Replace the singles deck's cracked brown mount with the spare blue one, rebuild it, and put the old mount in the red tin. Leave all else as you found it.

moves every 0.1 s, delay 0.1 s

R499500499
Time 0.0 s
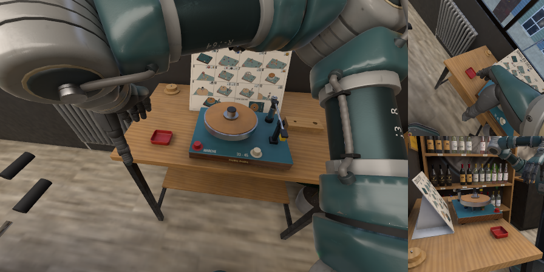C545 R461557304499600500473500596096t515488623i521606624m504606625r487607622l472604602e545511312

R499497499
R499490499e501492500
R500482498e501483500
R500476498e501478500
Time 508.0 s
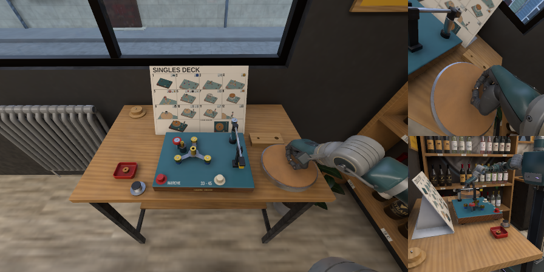C545 R575617332496600507489493599000t518538606i519554609m506545562r490543555l478542550e620572233

R495477500e500502503
R487472501500498500500e501499510
R478469503500496500500e503494517
R471466504500494500500e503491524
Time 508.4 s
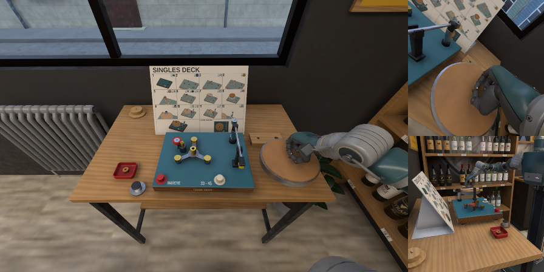C545 R570607333496600507486493599000t518538606i519554609m506545562r490543555l478542550e621571237

R467464505500494500500e503488529
R463464505500493500500e502485533
R460465505500492500500e499481538
R456470505500491500500t504525481i507473474e496477541
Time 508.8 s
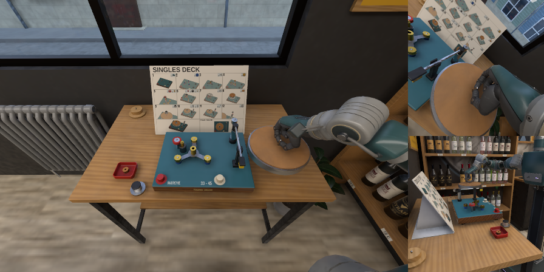C545 R555592335495600506475493597000t518538606i519554609m506545562r490543555l478542550e621564252

R453476506500490500500
R451481506500490501500
R450483506500490501500
R449489506501490500500
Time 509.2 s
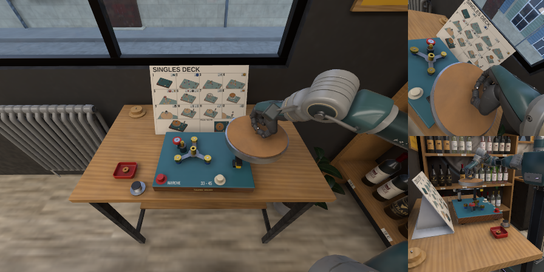C545 R534584338494600505461493592000t518538607i519554609m506545562r490543555l478542550e617552271

R448495506501490500500e480474540
R449502506500490501500e476475538
R450506506500490501500
R451510506501490500500
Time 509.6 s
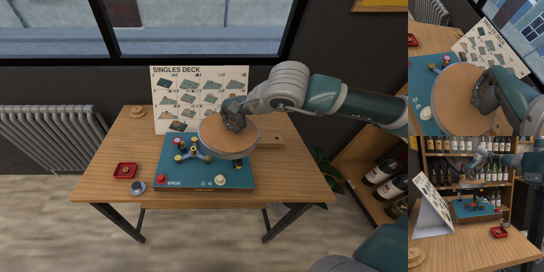C545 R512585341493600504448493585000t518538607i519554609m506545562r490543555l478542550e606542288

R452510505501490500500
R456509505500491501500
R463508505500492501500e474494524
R473511503501494501500e480497517
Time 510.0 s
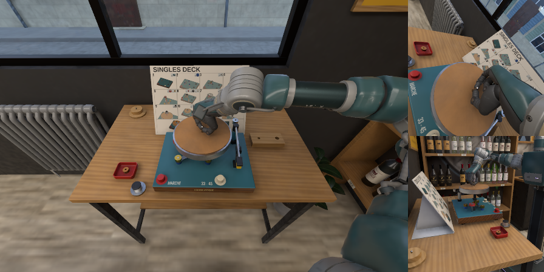C545 R494590343493600503437493577000t518538607i519554609m506545562r490543555l478542550e593538302

R482514501501496501500
R491514500
R498511499
R500506499
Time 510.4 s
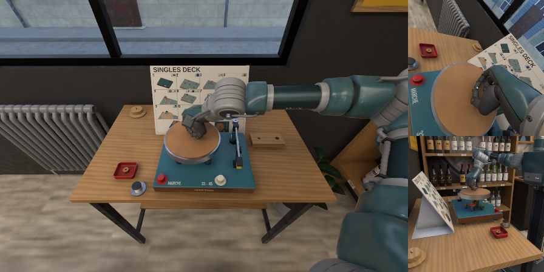C545 R489596344492600503434492575000t518538607i519554609m506545562r490543555l478542550e590539305

hold
hold
hold
hold
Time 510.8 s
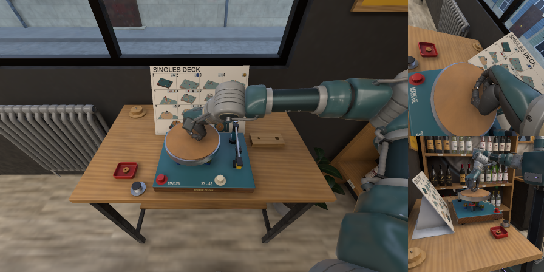C545 R489597344492600503434492575000t518538607i519554609m506545562r490543555l478542550e590540305

hold
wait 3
R500500498
R500501497
hold
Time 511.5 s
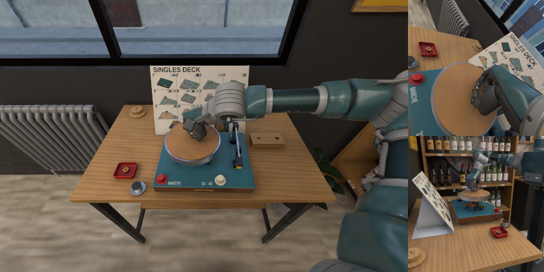C545 R489598343492600503434492575000t518538607i519554609m506545562r490543555l478542550e590540305

R499499498
Rt504524482i507473473
hold
hold
hold
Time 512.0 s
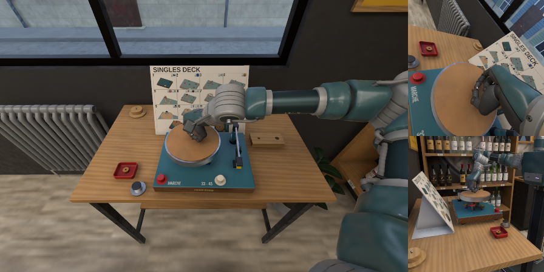C545 R489598343492600503434492575000t518538607i519554609m506545562r490543555l478542550e590540305

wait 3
R499498499
hold
R499499499
R499500498
R499501498
R499501498
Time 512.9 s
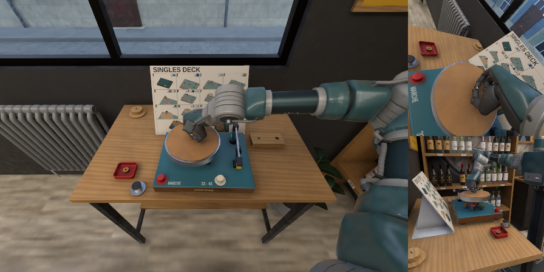C545 R489599343492600503434492575000t518538607i519554609m506545562r490543555l478542550e590541306

R500501499
R500502499
R499503499
R499503498
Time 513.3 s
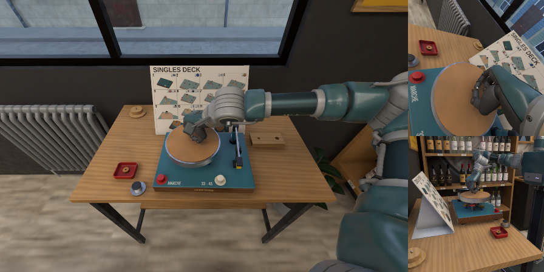C545 R489600344492600503434492575000t518538607i519554609m506545562r490543555l478542550e590541306

R499503498
R499503498
R499503499
R499503499
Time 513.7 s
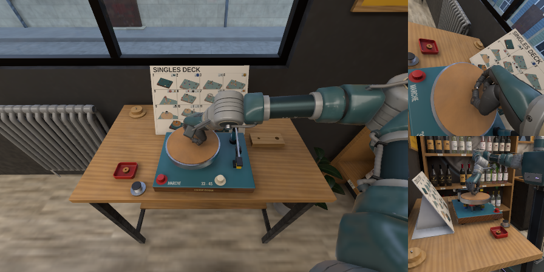C545 R489603343492600503434492575000t518538607i519554609m506545562r490543555l478542550e589542306

R499503499
R499503498t504524483i508473472
R500502498
hold
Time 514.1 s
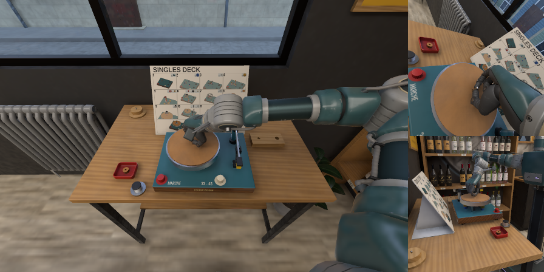C545 R489605343492600503434492575000t518538607i519554609m506545562r490543555l478542550e589543307

R499499499
R499499499
R499500499
hold
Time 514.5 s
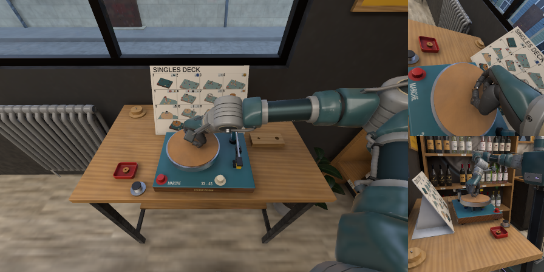C545 R489606344492600503434492575000t518538607i519554609m506545562r490543555l478542550e589544307

R499498499
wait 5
Rt503523484i507474475
R499500498t501512493i503485489
Rt500499500i500499500
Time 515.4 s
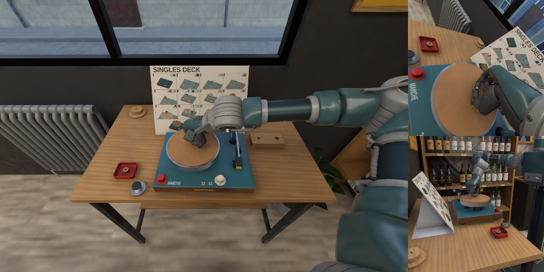C545 R489605344492600503434492575000t518538607i519554609m506545562r490543555l478542550e589544307

Ri500501500
Rt500498500i499502500
R500500499500500499500t500498500i499503500
Rt500497500i499503500
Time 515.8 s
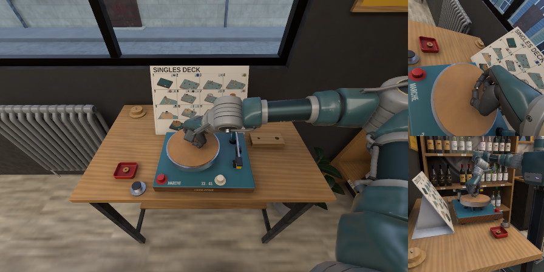C545 R489606344492600503434492575000t517535607i518557609m506545562r490543555l478542550e589544307

Rt500493501i499508499m500499505r500499502l500499501
Rt500496500i499506499m500499506r500498506l501498505
Rt500498499m500500506r500499504l501499504
Rm500500506r500499507l501499506
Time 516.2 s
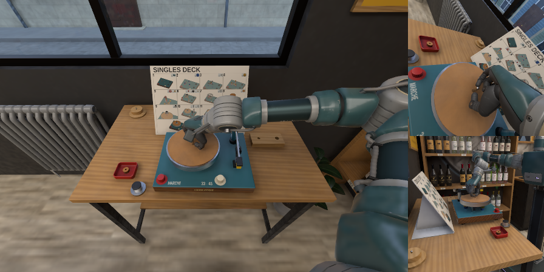C545 R489606344492600503434493575008t517531607i518563608m506544568r490541560l478540554e589544307

Rm500499505
Rm500499504r500499505l500499504
Rr500500502l500500502
hold
Ri500499499
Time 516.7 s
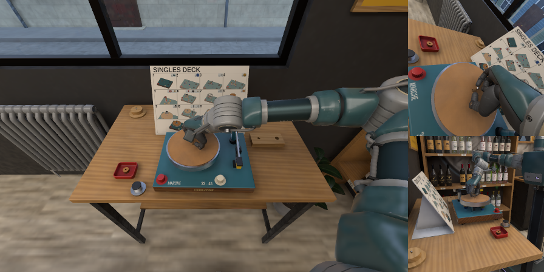C545 R489606344492600503434493575007t517531606i518563608m507543574r490540566l478539559e589544307

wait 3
R499493499t500496500i500504500
R499487499t500491502i499509500
R499482498t498488501i498513500
R498480498t498490501
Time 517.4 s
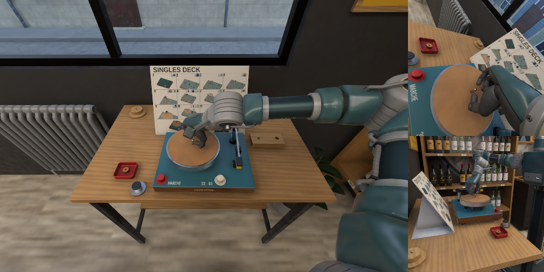C545 R489601344492600503434492575020t517523608i517572608m507543574r490540566l478539559e589542306

R495479497500502500500t498494499
R490482494500504500500t500498499
R479495487500506499500
R470509481499508498500
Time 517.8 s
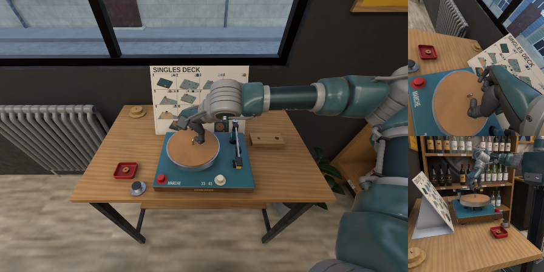C545 R485595341493600503438493578028t516517607i516577608m507543574r490540566l478539559e585538309

R463517478499510498500e457497525
R461519477500511498500e450497525
R461521476500512498500e444500523
R462522476499512499500
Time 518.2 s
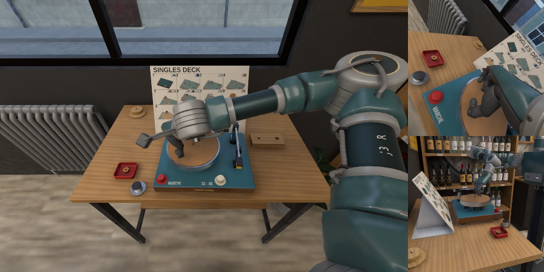C545 R469603332496600503451496587028t516517606i516577608m507543574r490540566l478539559e564537319

R463524477499511499500
R464525478499511499500
R464526478499511499500
R465526478500510499500
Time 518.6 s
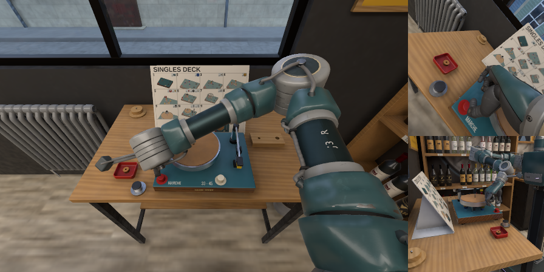C545 R454614322498600501467498594028t516517606i516577608m507543574r490540566l478539559e539543324

R469523480500509499500
R474520483499508499500
R479515487499507499500
R484511490500505499500
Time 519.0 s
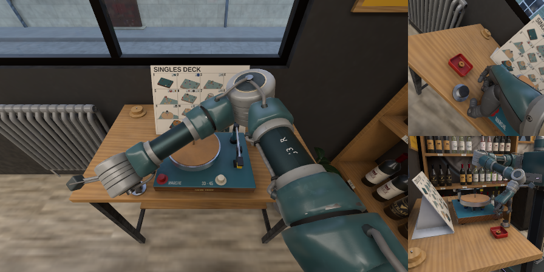C545 R443623315500600500479500598028t516517606i516577608m507543574r490540566l478539559e521550323

R491506494
hold
hold
hold
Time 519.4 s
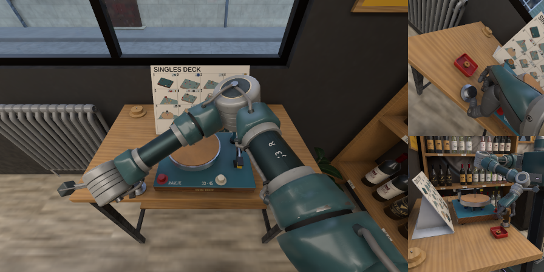C545 R441624314500600500481500598028t516517606i516577608m507543574r490540566l478539559e518551323

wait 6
R500500499
hold
hold
R501509499t501505500i501495500
R501517500
